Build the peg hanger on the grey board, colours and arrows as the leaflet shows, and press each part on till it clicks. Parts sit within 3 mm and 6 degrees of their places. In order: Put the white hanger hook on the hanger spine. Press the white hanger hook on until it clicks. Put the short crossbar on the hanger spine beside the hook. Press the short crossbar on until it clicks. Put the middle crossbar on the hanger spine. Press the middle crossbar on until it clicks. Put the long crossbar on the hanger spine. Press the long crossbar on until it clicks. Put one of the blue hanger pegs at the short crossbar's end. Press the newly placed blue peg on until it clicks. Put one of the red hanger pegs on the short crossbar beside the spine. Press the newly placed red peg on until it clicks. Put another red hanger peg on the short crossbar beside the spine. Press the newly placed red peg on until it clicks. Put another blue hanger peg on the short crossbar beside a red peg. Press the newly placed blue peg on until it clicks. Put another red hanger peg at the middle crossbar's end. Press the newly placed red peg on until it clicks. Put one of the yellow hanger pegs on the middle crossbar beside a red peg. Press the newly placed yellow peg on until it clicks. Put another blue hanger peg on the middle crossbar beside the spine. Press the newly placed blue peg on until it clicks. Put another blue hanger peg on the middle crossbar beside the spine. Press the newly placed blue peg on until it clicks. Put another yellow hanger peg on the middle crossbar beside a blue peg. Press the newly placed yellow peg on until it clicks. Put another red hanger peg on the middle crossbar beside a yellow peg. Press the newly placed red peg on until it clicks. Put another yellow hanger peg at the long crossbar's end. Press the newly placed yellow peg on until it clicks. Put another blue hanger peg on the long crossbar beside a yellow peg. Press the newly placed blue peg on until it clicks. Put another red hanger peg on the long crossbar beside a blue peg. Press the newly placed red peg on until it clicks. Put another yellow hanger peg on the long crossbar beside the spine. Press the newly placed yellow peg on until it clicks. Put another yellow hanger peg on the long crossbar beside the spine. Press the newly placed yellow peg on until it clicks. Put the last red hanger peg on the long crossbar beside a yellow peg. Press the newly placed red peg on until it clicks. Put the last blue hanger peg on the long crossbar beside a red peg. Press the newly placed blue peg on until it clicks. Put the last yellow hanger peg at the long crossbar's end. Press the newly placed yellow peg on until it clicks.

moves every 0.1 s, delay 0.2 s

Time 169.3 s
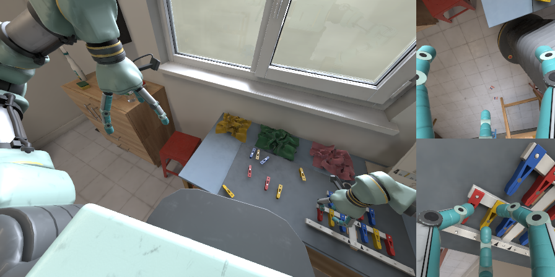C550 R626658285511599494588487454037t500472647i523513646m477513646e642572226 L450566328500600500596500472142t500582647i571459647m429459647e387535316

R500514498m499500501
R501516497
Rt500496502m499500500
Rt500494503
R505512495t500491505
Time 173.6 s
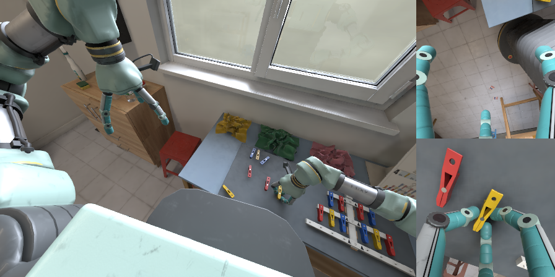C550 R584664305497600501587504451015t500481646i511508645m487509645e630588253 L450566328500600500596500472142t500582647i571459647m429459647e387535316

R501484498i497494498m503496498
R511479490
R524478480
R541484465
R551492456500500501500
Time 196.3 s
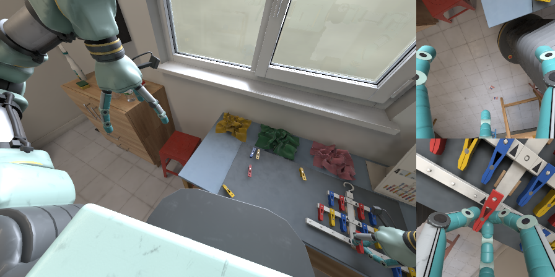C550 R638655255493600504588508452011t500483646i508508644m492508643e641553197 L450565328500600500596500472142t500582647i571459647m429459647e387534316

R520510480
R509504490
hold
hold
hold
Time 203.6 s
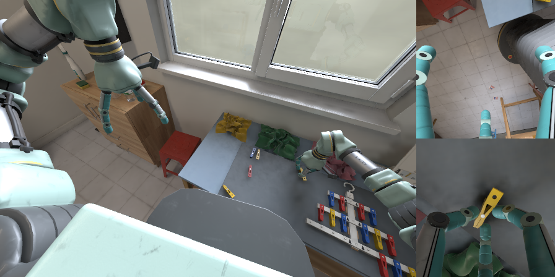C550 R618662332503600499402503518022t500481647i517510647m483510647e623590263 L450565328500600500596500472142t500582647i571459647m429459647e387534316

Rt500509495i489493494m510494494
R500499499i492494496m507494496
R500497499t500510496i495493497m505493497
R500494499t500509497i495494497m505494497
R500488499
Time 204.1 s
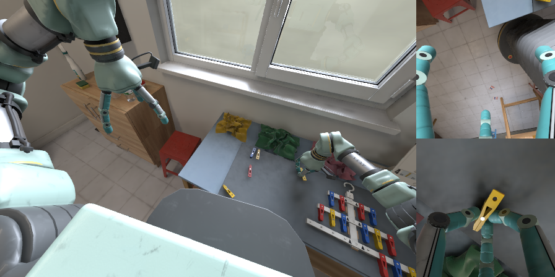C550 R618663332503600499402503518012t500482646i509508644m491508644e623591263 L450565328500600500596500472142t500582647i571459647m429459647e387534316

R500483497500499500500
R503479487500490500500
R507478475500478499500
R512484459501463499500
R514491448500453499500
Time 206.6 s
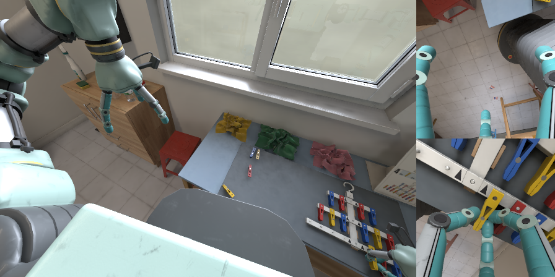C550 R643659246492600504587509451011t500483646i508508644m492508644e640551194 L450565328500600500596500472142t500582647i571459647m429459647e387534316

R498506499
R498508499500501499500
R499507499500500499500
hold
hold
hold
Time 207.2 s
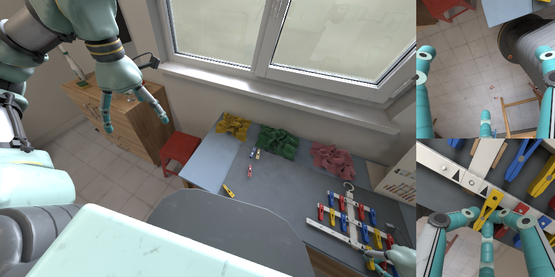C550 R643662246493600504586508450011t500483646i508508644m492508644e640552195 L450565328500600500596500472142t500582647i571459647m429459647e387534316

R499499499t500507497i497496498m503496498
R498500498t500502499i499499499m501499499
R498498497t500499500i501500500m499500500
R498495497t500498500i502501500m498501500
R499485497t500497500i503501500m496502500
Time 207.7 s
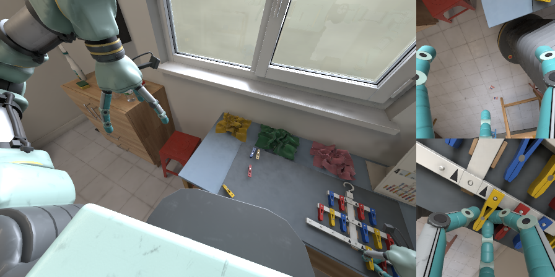C550 R643663246493600504587508451012t500482646i508509644m492509644e640553196 L450565328500600500596500472142t500582647i571459647m429459647e387534316

R501478499499500497500t500496499i504502500m495502500
R511479505494500490500t500492500i511504502m489505502
R519489511489500483500i511504502m489504502
R521497513489500483500i510503502m490503502
R516503509492500487500
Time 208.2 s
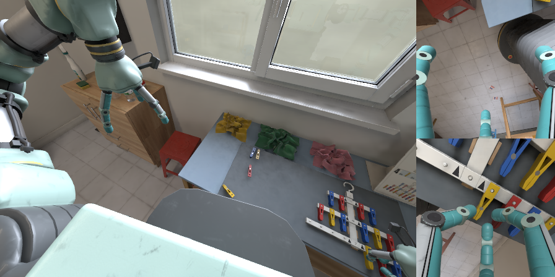C550 R645657246500600500587500451027t500475646i516512645m484512645e640549194 L450565328500600500596500472142t500582647i571459647m429459647e387534317

R508507504i503501501
R502512500499500497500
R499513499m499500501
R500515498i501500500
R502514497
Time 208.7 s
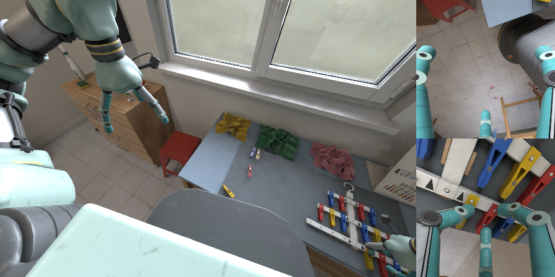C550 R651659249514599492586484451037t500474645i523514647m477514646e642556199 L450565328500600500596500472142t500582647i571459647m429459647e387534316

R503513497t500494503
Rt500492505
Rt500490506
Rt500489506
R504510496t500493505i499499500m501499500
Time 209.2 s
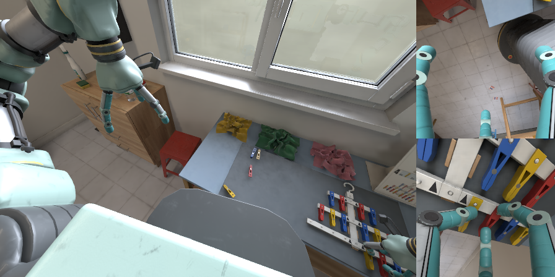C550 R651660250513599493586485451035t500478643i524514646m476514647e643557200 L450565329500600500596500472142t500582647i571459647m429459647e389534317

R504502496t500496503i496497499m505497499
R502492497498501498500t500500501i491495497m509495496
R490485503499506499500t500504499i488494495m512493495
R472480512500513500500t500498501i502501501m497502501
R451482521501521501500
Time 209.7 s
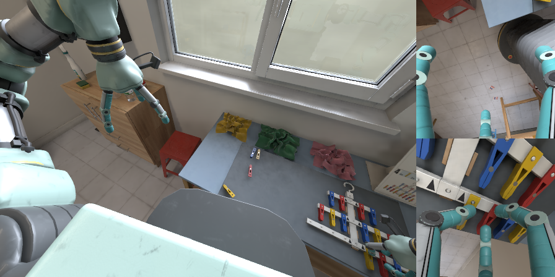C550 R650658249514599492586484451028t500476645i519511645m482510645e642556199 L450565329500600500596500472142t500582647i571459647m429459647e387534317

R436490527501527501500
R429496532502530502500m497502501
R427499534502531502500e502534540
R428499533502531502500
R428499533502531502500
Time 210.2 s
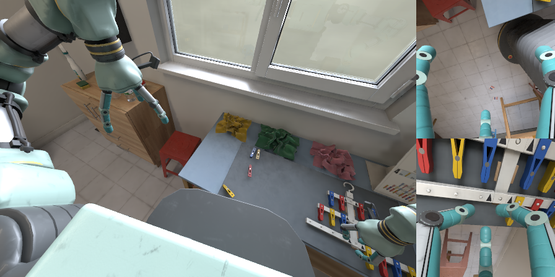C550 R627653260509599490563487424035t500474646i522512646m478513647e642562205 L450565328500600500596500472142t500582647i571459647m429459647e387534316

R428498532503531502500
R427498532504531501500
R427499532504531501500
R427499532503532501500
R427499532503532501500
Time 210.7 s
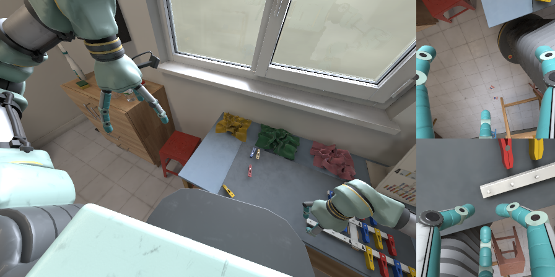C550 R594653275502600492521492403035t500474646i522513646m478513647e640578226 L450564328500600500596500472142t500582647i571459647m429459647e387534316

R427499532503532500500e461534567
R427499532503531499500e458521572
R427498532503531499500e455508576
R427498532503531499500e450500576
R427499532503531499500e444496572
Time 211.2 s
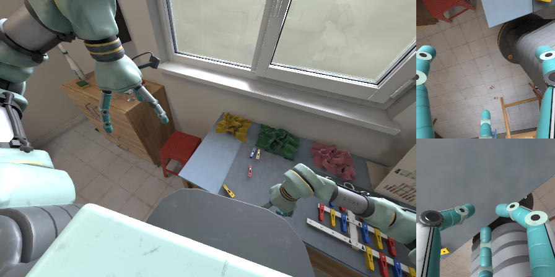C550 R562653290499600497473496404035t500474646i522513646m478513647e625595254 L450565328500600500596500472142t500582647i571459647m429459647e387534316

R428501532503532498500e438492567
R430504531503531498500e435490559
R440509526503527498500e441491546
R453512520502521499500e452495531
R472510511501513500500e471499516
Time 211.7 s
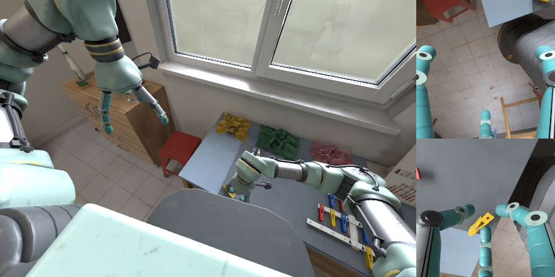C550 R530654305502600501432502427035t500474646i522513646m478513647e600594286 L450565328500600500596500472142t500582647i571459647m429459647e387534316

Re488500506
hold
hold
hold
hold
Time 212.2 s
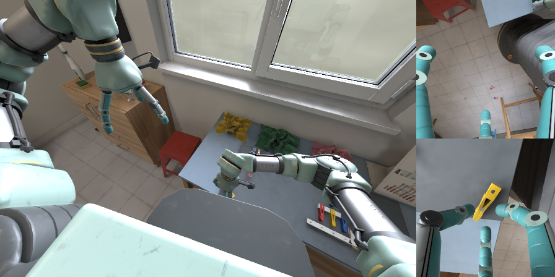C550 R520658309503600502421503438035t500474646i522513646m478513647e587592294 L450565328500600500596500472142t500582647i571459647m429459647e388534316

hold
R501499499
R502499499
hold
hold
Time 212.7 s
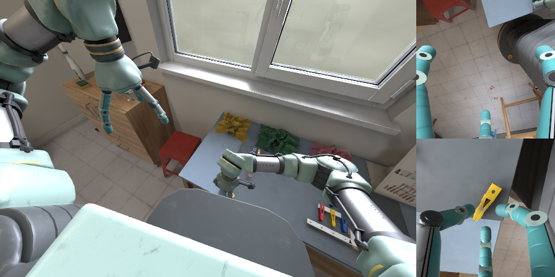C550 R520658309503600502421503438035t500474646i522513646m478513647e587592294 L450565328500600500596500472142t500582647i571459647m429459647e388534316

hold
R501506499t500504500i496498500m503498500e500499501
R501512498t500510500m504497500e499499501
R502515498i496498500e499499501
R501510498t500505500i496498500m504497500e499498501
R501505499t500502500i496498500m504498500
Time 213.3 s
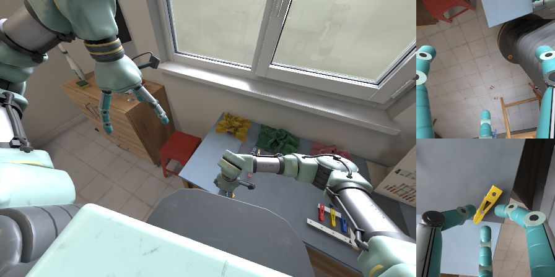C550 R521660309503600502421503438030t500478646i520511647m480512647e587592294 L450565328500600500596500472142t500582647i571459647m429459647e388534316

Rt500501500i498499500m501500500
Rt500504498i497498498m504498498
Rt500507497i493495496m507495496
R501498499t500509496i491493495m509493495
R501495499i493494496e500493504
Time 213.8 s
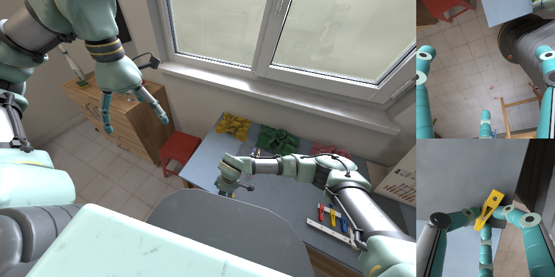C550 R521663309503600502421503438021t500483647i516510647m483511647e587592295 L450565328500600500596500472142t500582647i571459647m429459647e388534316

R500489499t500509496i496495497m507493496e500489506
R502483498t500510496i499496499
R513478492501494500500i500495499m503493498
R527478485501486500500t500509496i500494499m501493498
R545484476501477500500
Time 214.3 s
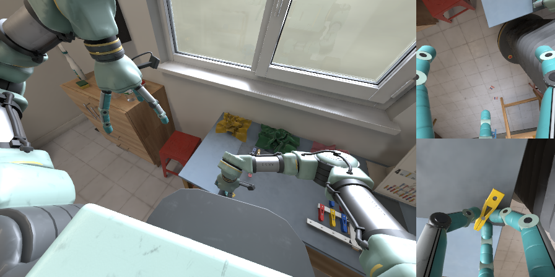C550 R521660309503600502421503438014t500483646i510509644m489509644e587588296 L450565328500600500596500472142t500582647i571459647m429459647e387534316

R557492470500470499500
R565497466500467499500i501494499m500492498
R566499465500465499500
R566499465501465500500t500510495i502493499
R566499465501465500500t500509496i496495497m505496497
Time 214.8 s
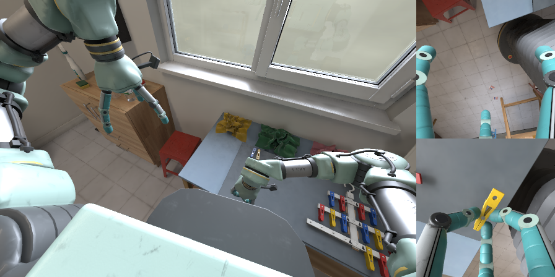C550 R540654300502600504447505415014t500483647i511508644m488509644e606579289 L450565328500600500596500472142t500582647i571459647m429459647e387534316

R566499466501466500500
R566499465501466499500
R566499465501466499500
R566499465501465500500e538478414
R565499466500465500500i497495498m504494498e531486405
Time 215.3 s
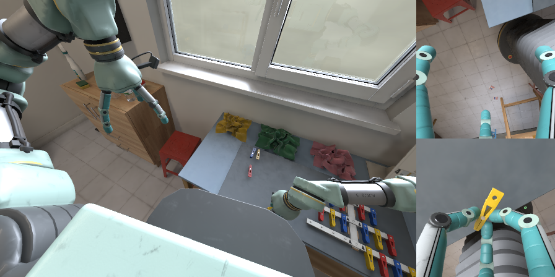C550 R569654285500600506498506400013t500483646i510508644m489509644e631568264 L450565328500600500596500472142t500582647i571459647m429459647e387534316

R566499466500465500500
R565499466501465500500
R564499467501466500500
R562502467501466500500
R561505468501467500500
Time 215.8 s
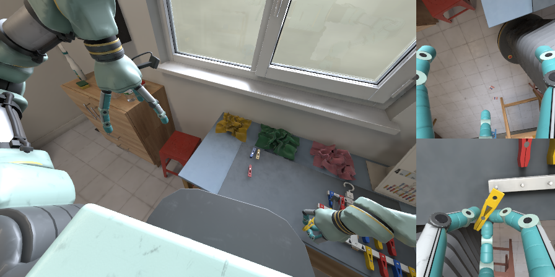C550 R598654270496600506549507413013t500483646i510508644m489509644e643559224 L450564328500600500596500472142t500582647i571459647m429459647e387534316

R555510471501470500500m503493497
R546512477501475500500
R529510485500484500500
R514505493500492499500
Ri497495498m504495497
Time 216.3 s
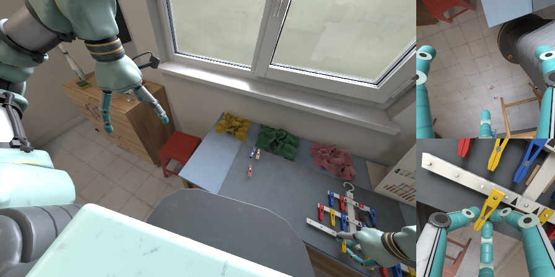C550 R624658257492600505583509445013t500483647i510508644m489508644e641557199 L450564328500600500596500472142t500582647i571459647m429459647e387534317

R499499499
R498499499500500500500
hold
hold
hold
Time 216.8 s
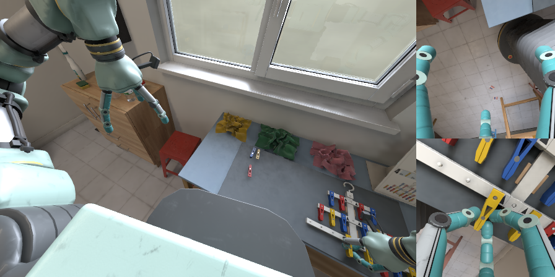C550 R628659255493600504587509451013t500483646i510508644m490509644e641557197 L450565328500600500596500472142t500582647i571459647m429459647e387534316

hold
hold
R498498500
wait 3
R499499498500501500500
R499501497499502499500
R499503498
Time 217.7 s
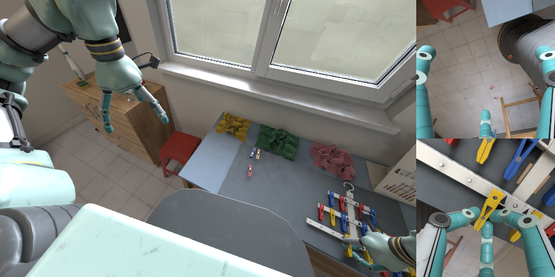C550 R627659255493600504587509451013t500483646i510508644m490509644e641557198 L450564328500600500596500472142t500582647i571459647m429459647e387534316

R499506499
R500507500
R500506500
R499503500
hold
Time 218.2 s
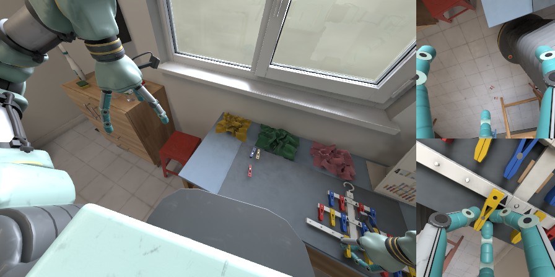C550 R627661254493600503586507449013t500483646i510508644m490509644e641557199 L450564328500600500596500472142t500582647i571459647m429459647e387534316

hold
hold
R499499499t500505498i498498499m501497499
R499500498t500499500i500499500m501500500
R498498497t500498500i501501500m499501500
R498495496t500497500i503501500m497501500
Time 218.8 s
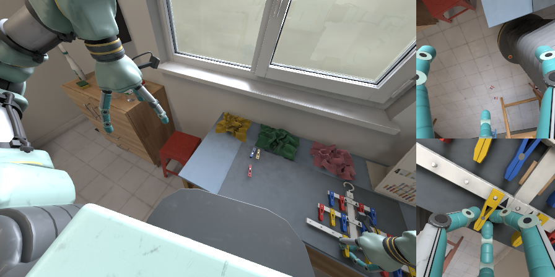C550 R627662255493600503586507449013t500483647i510509644m490509644e642557200 L450564328500600500596500472142t500582647i571459647m429459647e387534316

R499485497500500499500t500497500i504502500m496502500
R502478500499500497500t500492500i509504501m491504501
R511480505494500490500i510504502m491504502
R520489511490500483500i509503502m491503502
R521498512490500483500
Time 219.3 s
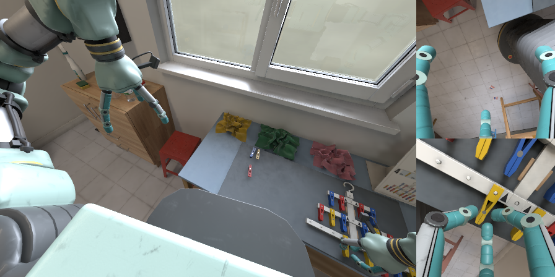C550 R627659254495600503586506449023t500477647i514511644m486511644e641557197 L450564328500600500596500472142t500582647i571459647m429459647e387534316

R516503509493500487500i503501501
R508508504i502500501m498500501
R502511500498500497500
R500513498i501500500m499500500
R501516497t500497501
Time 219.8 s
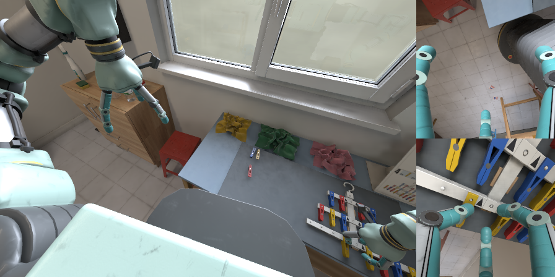C550 R635658257514599492585484450038t500473647i523514646m477514646e643558207 L450565328500600500596500472142t500582647i571459647m429459647e387534316

Rt500495502
R504513496t500492504
Rt500489506
Rt500487506
Rt500485507
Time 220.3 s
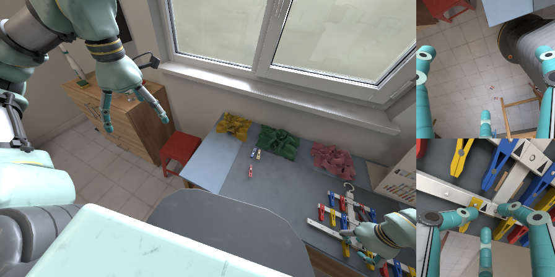C550 R635660259514599492585484450034t500480642i524514646m476514646e645558210 L450565329500600500596499472142t500582647i571459647m429459647e389534317

R505509494t500490506i499499500m501499500
R505501495t500493504i496498499m504498499
R503491496498502498500t500498502i492495497m508495497
R495484505499510499500t500502501i489494496m511494496
R481480517500520500500t500506499
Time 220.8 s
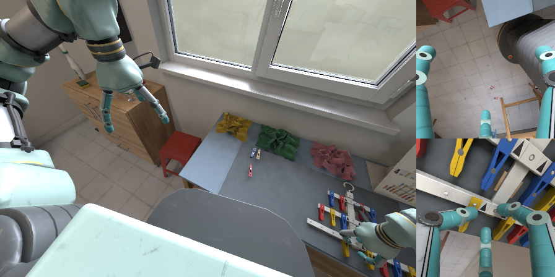C550 R635659258514599492585484450034t500478643i523513646m477513646e644558210 L450565329500600500596500472142t500582647i571459647m429459647e389534317

R466483532501533501500t500497502i505503503m495503503
R455490542502543502500
R450496547503549502500m492504503
R449499548503551502500i504502501
R449499548503551501500
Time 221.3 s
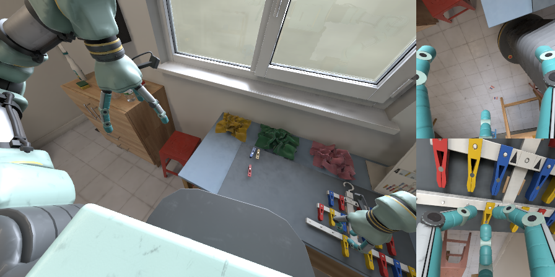C550 R625653267509599488563485424029t500476646i519511646m481511646e644558219 L450564328500600500596500472142t500582647i571459647m429459647e387534317

R449499547504552501500
R449498547504552500500
R449498547504552500500
R448498548504551499500
R449499548504551498500
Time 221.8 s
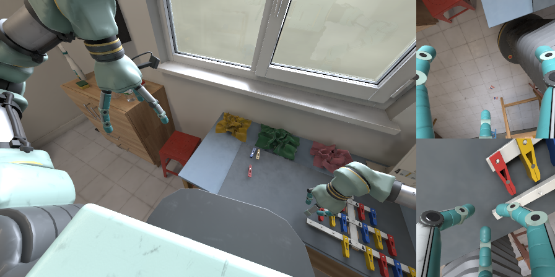C550 R602653289499600490490490401036t500474647i523513647m478513647e640565242 L450564328500600500596500472142t500582647i571459647m429459647e387534316

R448499547503551497500
R449499547503551497500
R449499547503551497500
R449499547502551497500
R449501548502552497500
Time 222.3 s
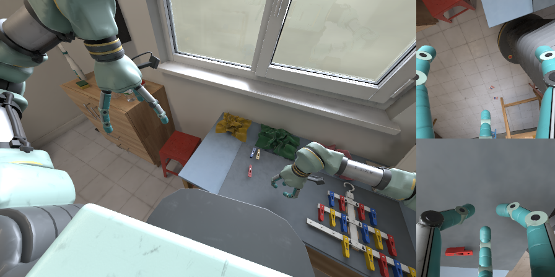C550 R580653311498600497422496437036t500474647i523513647m478513647e629576264 L450564328500600500596500472142t500582647i571459647m429459647e387534316

R450504547501550496500
R457510540501543497500
R466513531500534497500
R480510517500521499500
hold
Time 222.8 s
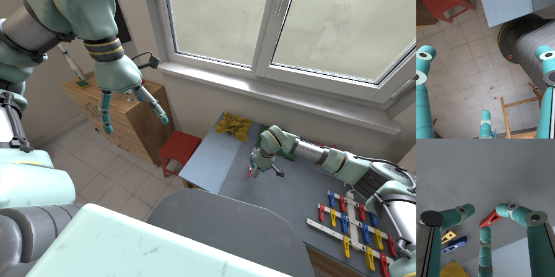C550 R558655332502600499400502509036t500474647i523513647m478513647e607586285 L450565328500600500596500472142t500582647i571459647m429459647e387534316

R500500500501502500500
hold
R501499499
hold
hold
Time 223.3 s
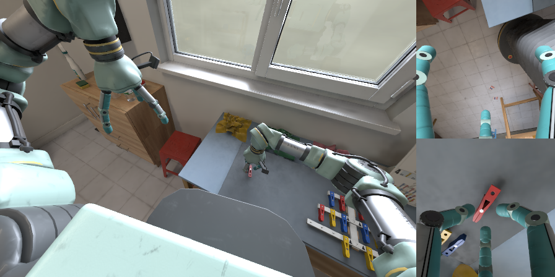C550 R553658337503600499404503527036t500474647i523513647m478513647e600589288 L450564328500600500596500472142t500582647i571459647m429459647e387534316

hold
hold
hold
R502505498t500505500i495497500m504498500
R503512498
R502514498t500505500i495497500m504498500
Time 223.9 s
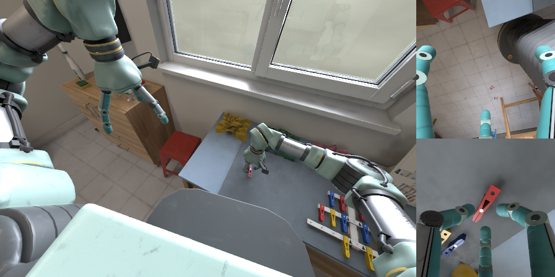C550 R553658337503600499404503527036t500474647i523513647m478513647e600589288 L450565328500600500596500472142t500582647i571459647m429459647e387534316

R501510499t500505500i495497500m504498500
R500505499t500505500i495497500m504498500
Rt500501500i498499500m501499500
Rt500503498i495497497m505497498
Rt500507497i492495495m508495496
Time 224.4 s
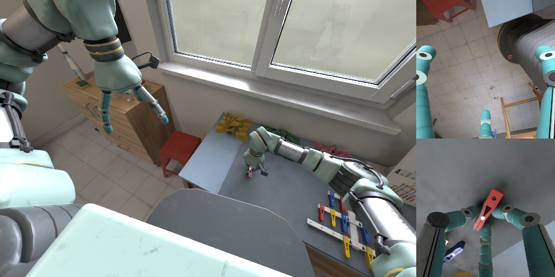C550 R553663337503600499404503526022t500481647i516509647m483510647e600592287 L450565328500600500596500472142t500582647i571459647m429459647e387534316

R501497499t500509496i490494494m510494494
R501494499i493494496m507495496
R501488499i494494497m506495497
R502483497500499500500t500509496i497494498m503495499
R508479490500491500500i496495497m503495498
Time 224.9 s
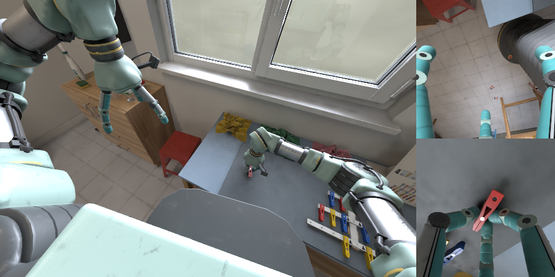C550 R553662337503600499404503527011t500482646i508508643m491508643e600592287 L450565328500600500596500472142t500582647i571459647m429459647e387534316

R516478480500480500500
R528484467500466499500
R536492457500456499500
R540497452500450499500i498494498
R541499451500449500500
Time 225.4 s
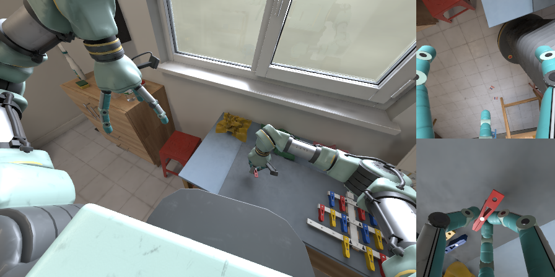C550 R558655331504600500400504506010t500482646i507508643m492508643e608585284 L450565328500600500596500472142t500582647i571459647m429459647e387534315

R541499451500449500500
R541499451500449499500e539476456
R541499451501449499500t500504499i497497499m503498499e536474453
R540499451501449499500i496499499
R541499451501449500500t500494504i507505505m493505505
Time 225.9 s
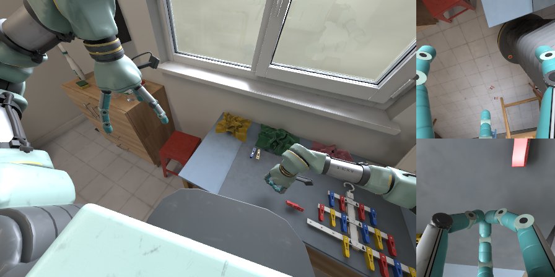C550 R576654310504600504425505434001t500490643i507503642m493503642e627576266 L450564328500600500596500472142t500582647i571459647m429459647e387534316

R541499451501448500500i508505504
R541499451500448500500i507504503
R531499462500460500500
R517499479500477500500
hold
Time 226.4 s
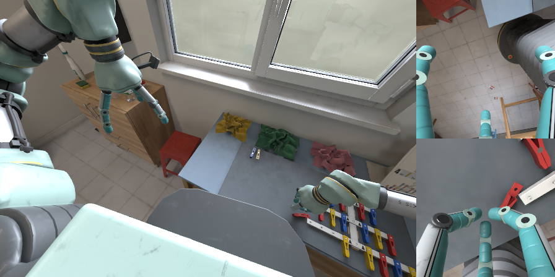C550 R594654289500600507495507400014t500485647i513507646m487508647e640566241 L450565328500600500596500472142t500582647i571459647m429459647e387534316

hold
hold
hold
hold
R498499498499509500500t500493500i506504500m494503500
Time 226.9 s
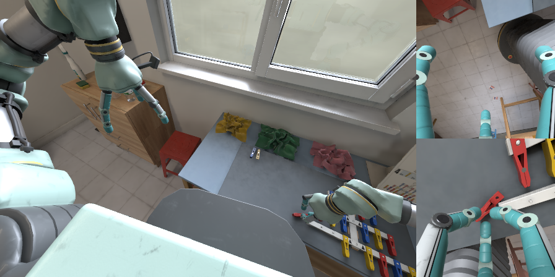C550 R598654284498600507515507401016t500484647i514508647m486508647e642564234 L450565328500600500596500472142t500582647i571459647m429459647e387534316

R496499497498519500500t500488500i511506500m490506500
R493499497496532500500
R492498497494541501500
R491499496493546501500
R492499495494548502500
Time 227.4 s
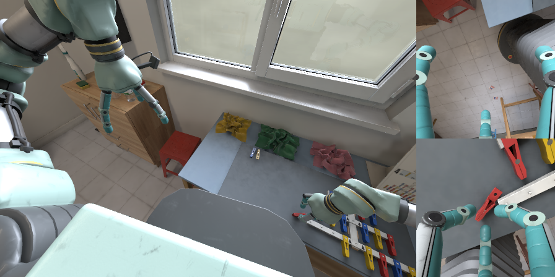C550 R597654283499600505495505400034t500474647i522512646m479512647e642565235 L450565328500600500596500472142t500582647i571459647m429459647e387534316

R491499495494548503500e498508503
R492499495495548504500e500505498
R492499495495547505500
R492499495496547505500
R492499494497548506500
